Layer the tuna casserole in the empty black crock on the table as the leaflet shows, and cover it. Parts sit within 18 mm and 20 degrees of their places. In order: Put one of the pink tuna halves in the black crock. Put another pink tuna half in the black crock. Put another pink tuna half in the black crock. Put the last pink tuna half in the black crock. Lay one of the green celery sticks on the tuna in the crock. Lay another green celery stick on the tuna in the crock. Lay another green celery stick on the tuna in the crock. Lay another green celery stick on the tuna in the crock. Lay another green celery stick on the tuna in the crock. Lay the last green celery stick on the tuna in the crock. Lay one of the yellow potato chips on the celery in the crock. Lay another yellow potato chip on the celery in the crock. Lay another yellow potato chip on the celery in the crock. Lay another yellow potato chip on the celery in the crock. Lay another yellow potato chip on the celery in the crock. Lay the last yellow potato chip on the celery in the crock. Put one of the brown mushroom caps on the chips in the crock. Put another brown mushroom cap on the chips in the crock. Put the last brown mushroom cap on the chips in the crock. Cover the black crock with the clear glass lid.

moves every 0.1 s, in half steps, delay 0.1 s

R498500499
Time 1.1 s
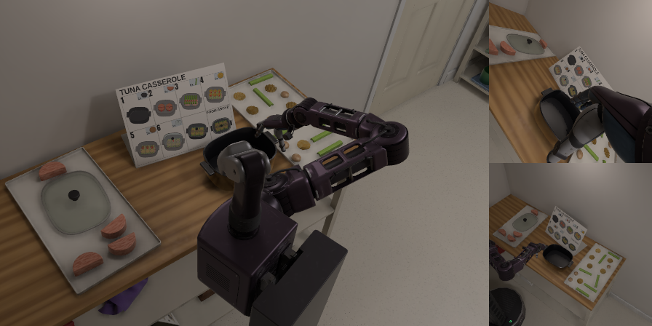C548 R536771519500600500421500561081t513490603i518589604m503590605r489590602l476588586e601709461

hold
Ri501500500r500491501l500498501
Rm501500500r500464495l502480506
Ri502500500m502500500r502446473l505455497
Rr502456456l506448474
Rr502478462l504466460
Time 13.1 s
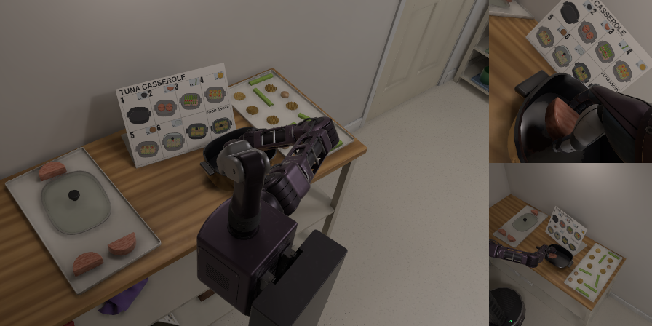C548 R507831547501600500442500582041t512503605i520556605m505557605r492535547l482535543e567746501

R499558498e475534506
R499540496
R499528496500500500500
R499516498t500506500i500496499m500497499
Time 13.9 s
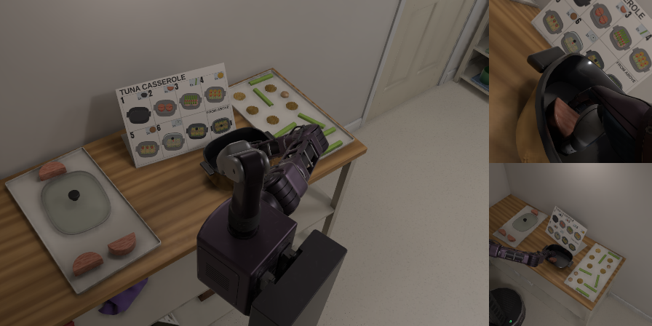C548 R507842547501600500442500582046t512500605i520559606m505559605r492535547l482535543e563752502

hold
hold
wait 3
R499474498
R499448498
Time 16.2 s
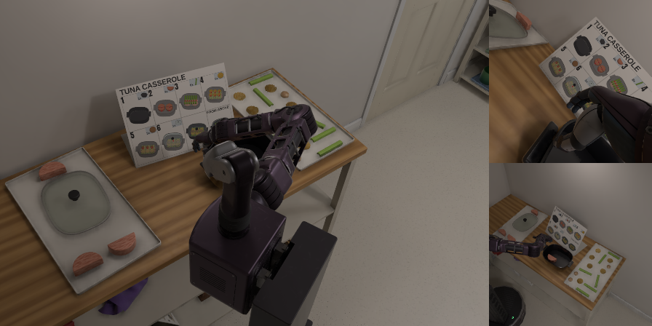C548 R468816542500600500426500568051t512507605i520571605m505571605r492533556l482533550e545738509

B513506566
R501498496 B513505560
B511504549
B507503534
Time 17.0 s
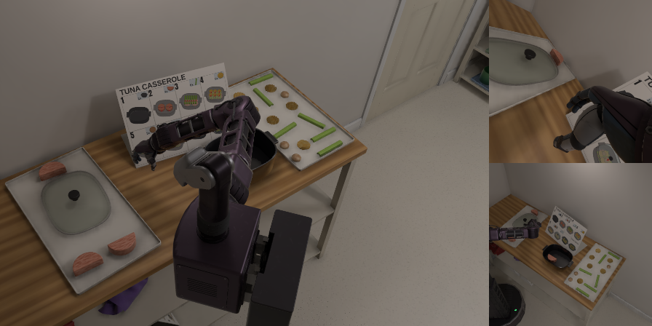C548 R432816529500600500414500551051t512507605i520571605m505571605r492533556l482533550e510738513

B511499547
B514500559
B515500566
B515500568
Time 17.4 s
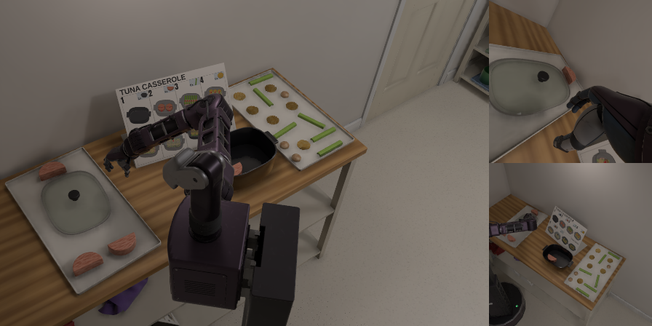C548 R400816513500600500406500533051t512507605i520571605m505571605r492533556l482533550e484738513

B515500567
B514500560
B511500548
B508500536
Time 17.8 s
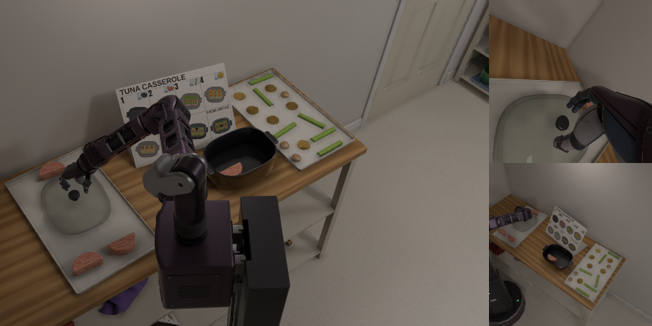C548 R377816496500600500402500518051t512507605i520571605m505571605r492533556l482533550e457738508

B504500520
hold
hold
hold
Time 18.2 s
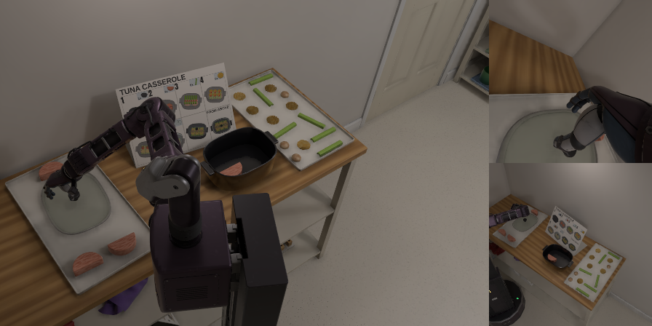C548 R373816492500600500401500515051t512507605i520571605m505571605r492533556l482533550e452738506

hold
hold
hold
R501498498
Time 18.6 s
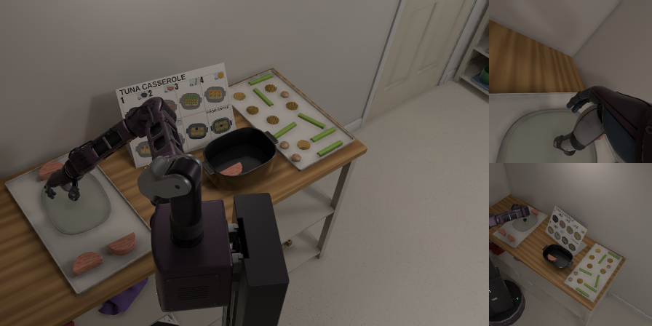C548 R373816492500600500401500515051t512507605i520571605m505571605r492533556l482533550e452738506

hold
Re504506501
Re505510503
Re507512502
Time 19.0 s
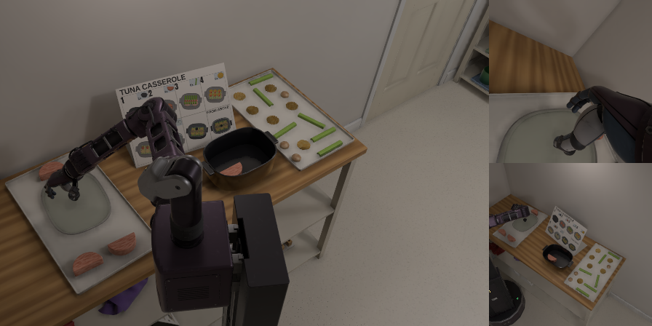C548 R373816492500600500401500515051t512507605i520571605m505571605r492533556l482533550e453739506

R499496498e507512502
Re507514502
Re509518502
Re509520503
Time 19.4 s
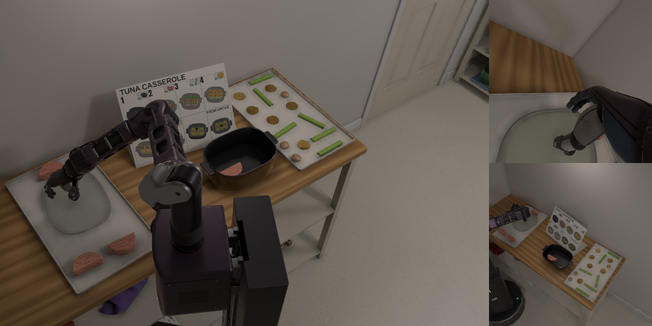C548 R373816492500600500401500515051t512507605i520571605m505571605r492533556l482533550e454742507

Re511522503
Re511524503
Re511528503
Re511530503
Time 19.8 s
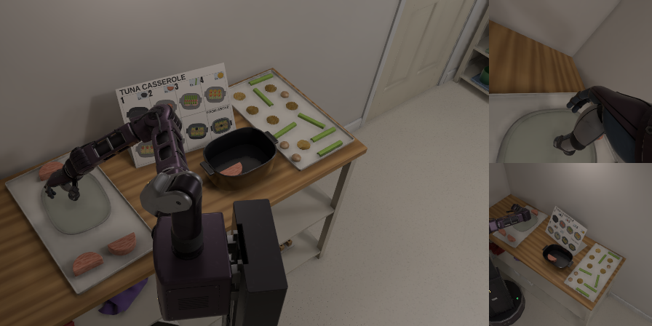C548 R373816492500600500401500515051t512507605i520571605m505571605r492533556l482533550e456747507

Re511532503
Re511534503
Re511536503
Re511536501
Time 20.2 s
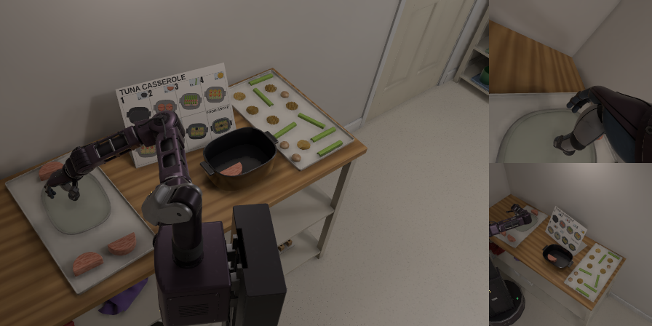C548 R373816492500600500401500515051t512507605i520571605m505571605r492533556l482533550e459754508

Re509536502
Re509536502
Re506536500
Re506536500
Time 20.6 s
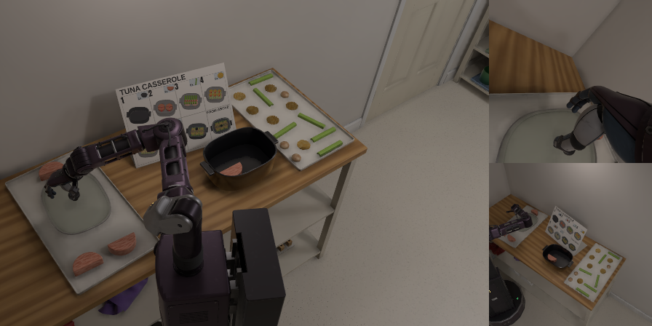C548 R373816492500600500401500515051t512507605i520571605m505571605r492533556l482533550e460761508

Re504536501
Re504536501
Re502536499
Re502538499
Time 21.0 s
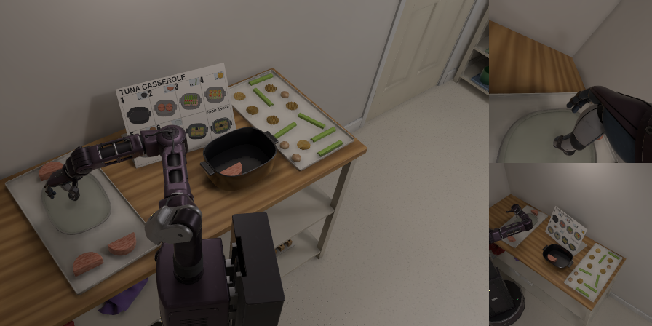C548 R373816492500600500401500515051t512507605i520571605m505571605r492533556l482533550e461768508

Re500540500
Re500542500
Re498542501
Re498540499
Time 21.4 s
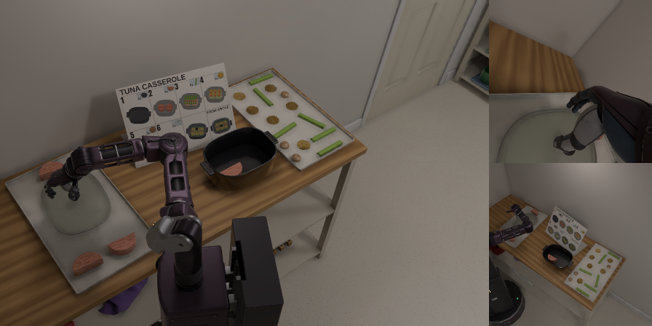C548 R373816492500600500401500515051t512507605i520571605m505571605r492533556l482533550e461777508

Re496540499
Re494542500
R499500498e493542498
Re493536498
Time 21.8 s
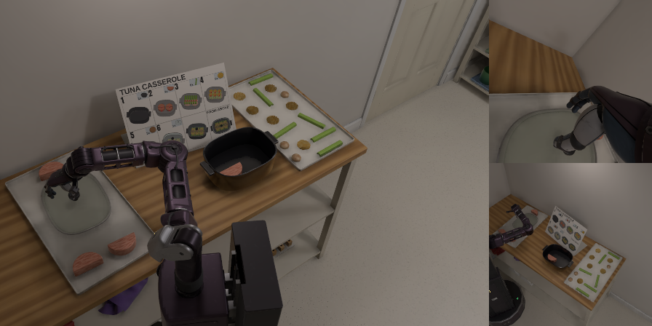C548 R373816492500600500401500515051t512507605i520571605m505571605r492533556l482533550e460785508

Re494530500
Re496522499
Re496518499
hold
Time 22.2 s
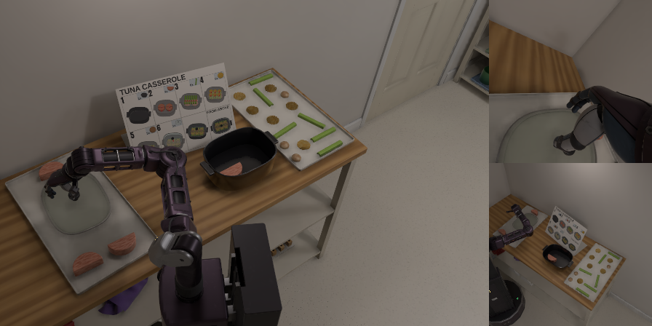C548 R373816492500600500401500515051t512507605i520571605m505571605r492533556l482533550e459790508

Re498510501
hold
R501502498
hold
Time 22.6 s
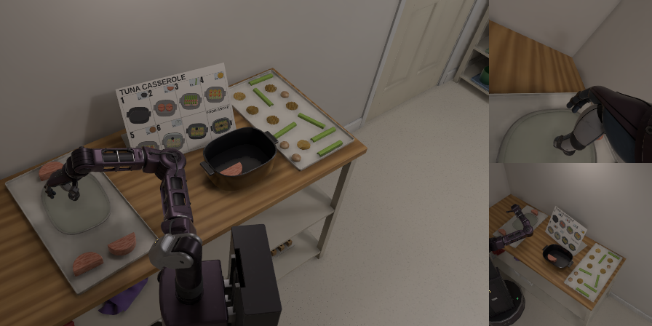C548 R374816492500600500401500515051t512507605i520571605m505571605r492533556l482533550e458792508

hold
R498500501500502500500
R487502521496512501500
R475504543492522502500t500493500i500507500m500507501
R465508563489534503500m500508501
R457508573485546507500m500507500
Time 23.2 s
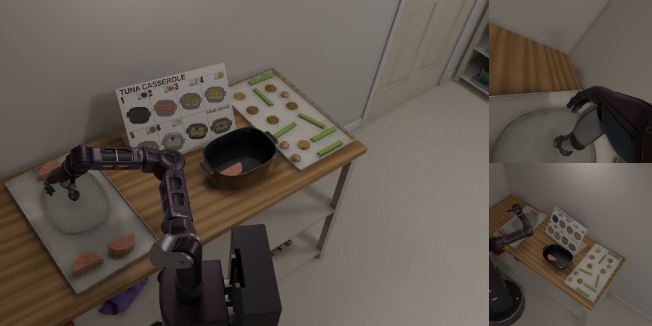C548 R370817498499600496403500525057t512505605i520575606m506574606r492533556l482533550e456792507

R455508580484554509500
R454508583484558511500
R456508582485560513500
R455508580486562515500
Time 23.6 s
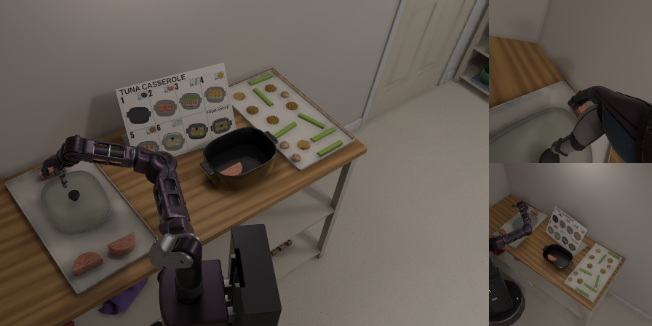C548 R360819514491599486419501559065t512501605i520578606m506579605r492533556l482533550e448795505

R456506582486562517500
R456508582489560518500
R457510580493558519500
R459514573495554518500
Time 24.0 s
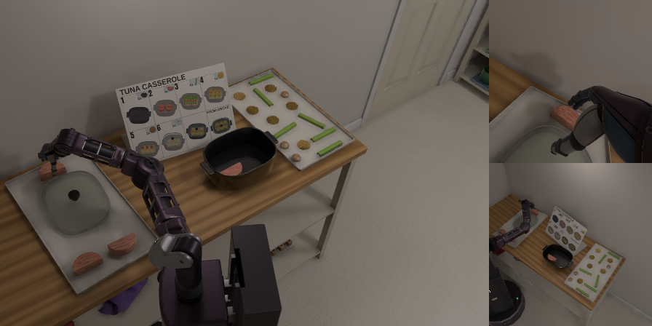C548 R351821531474595483450501587066t512500605i520578606m506579605r492533556l482533550e436798500

R470528553498542515500
R483538532500532513500
R494530514
R499510502501508504500
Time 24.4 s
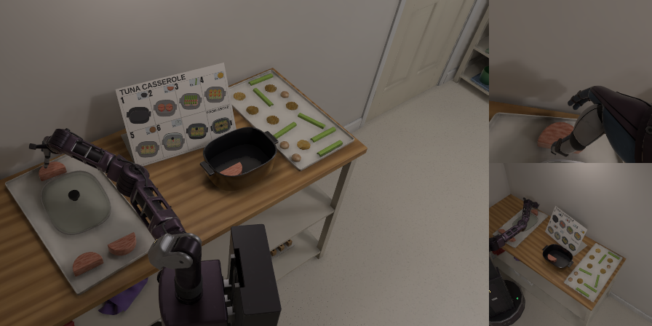C548 R345827541461592490475500597066t512500605i520578606m506579605r492533556l482533550e430800496

hold
hold
hold
hold
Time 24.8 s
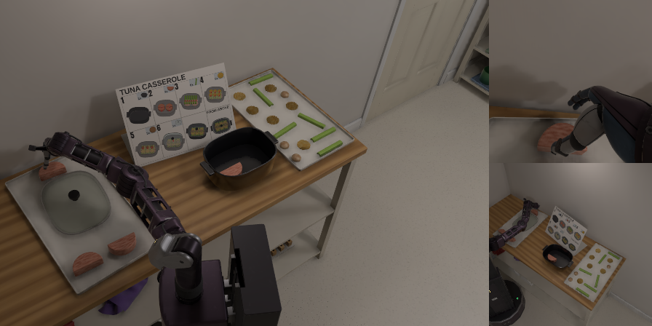C548 R344827542460591491477500597066t512500605i520578606m506579605r492533556l482533550e430800496

R504530501500494500500
R507556504500490500500
R506560505
R502546501
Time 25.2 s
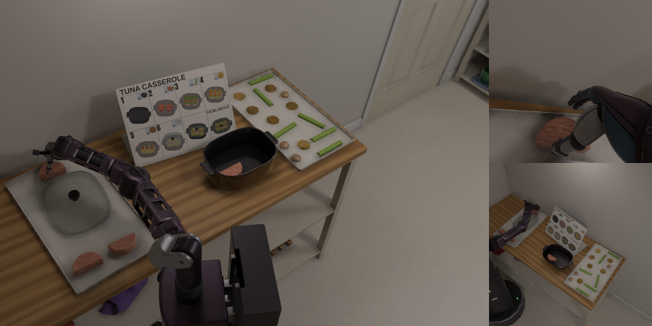C548 R345837543461591489473500596066t512500605i520578606m506579605r492533556l482533550e431803497

R501532496
R503522495
R503512497
hold
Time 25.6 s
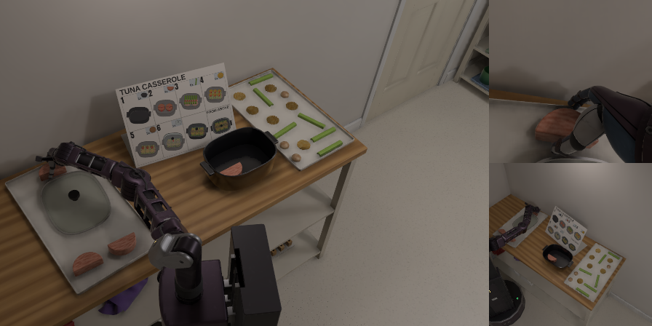C548 R345841542461591489473500596066t512500605i520578606m506579605r492533556l482533550e432805497

hold
Rt500503500i500496500m500495500
hold
Rt500504500i500496500m500495500
Rt500503500i500496500m500495500
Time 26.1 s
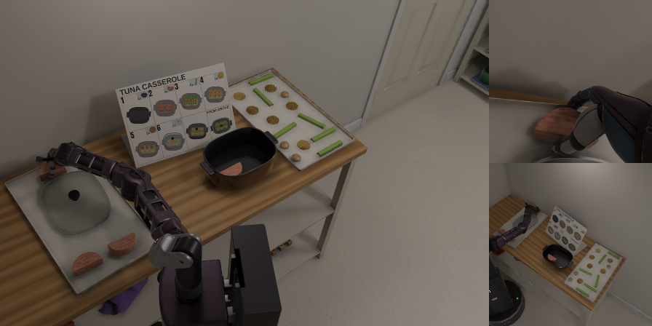C548 R345841542461591489473500596060t512503605i520575605m505575605r492533556l482533550e432805497

Rt500503500i500496500m500495500
Rt500503500i500496500m500495500
Rt500504500i500496500m500495500
Rt500499500i500495500m500495500
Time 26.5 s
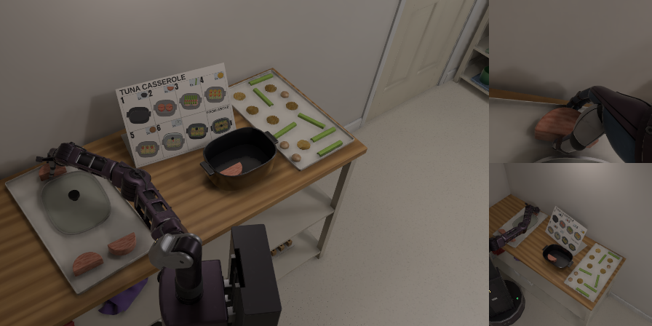C548 R345841542461591489473500596051t512506605i520570605m505569605r492533556l482533550e432805497

Ri500495500m500495500
Ri500495500m500495500
Ri500495500m499500500
Ri500495500m500501500
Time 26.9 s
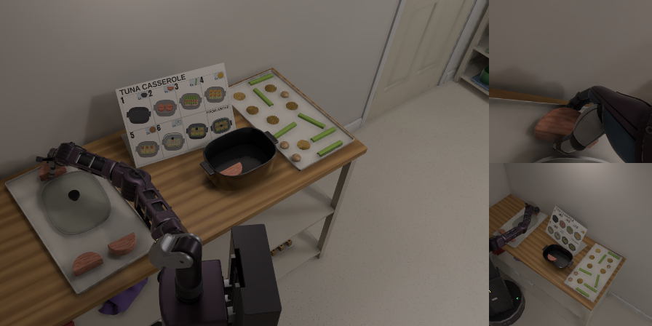C548 R345841542461591489473500596048t512504605i520565606m505565606r492533556l482533550e432805497

Ri500494500
Rt500501500i500499500m500499500
Rt501507500i499497499m500495499r500501499
Rt501513499i499495498m500493498r500500498l501500498
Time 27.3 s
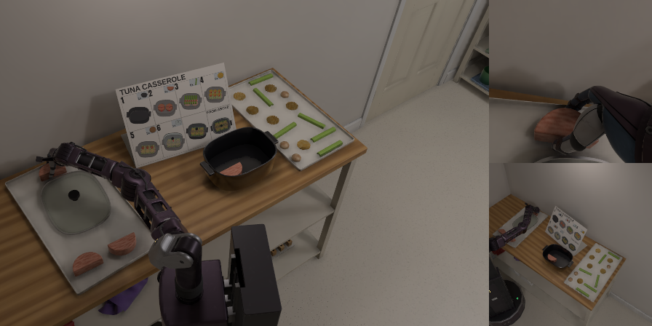C548 R345841542461591489473500596047t512504605i520562606m505566606r492533556l482533550e432805497

Rt501516499i499492498m500492498r500500497
hold
Rt500516499i499491499m500492499r500500498l500500498
Rr500500498
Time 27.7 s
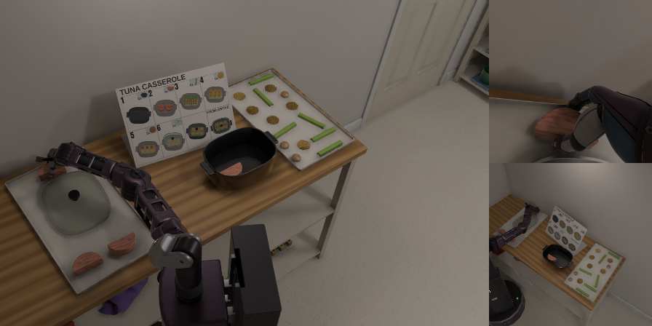C548 R345841542461591489473500596042t512506605i520560605m506563605r492533551l482533546e432805497

Rr500500498l500500498
hold
R501494498r500500498l500501498
R501488498
R501476498
R501464498500498500500r500501498l500501498
